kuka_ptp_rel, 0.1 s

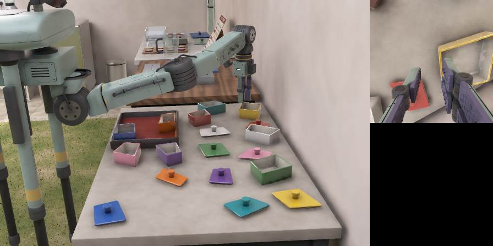R joints -1 103 -84 52 -83 103 -93, 805 307 919, 0 0 -100, 54 84 -1, 28. Torso joints 583. Base. Camera 635 -1287 1409, -4 94 -35, 100 3 -4

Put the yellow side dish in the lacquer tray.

PTP_REL {A1 -1.04, A2 -0.37, A3 -0.30, A4 -1.90, A5 -0.42, A6 -0.37, A7 -2.55}
SET_base({forward 0.3, left 0.3, turn_left 0.01})
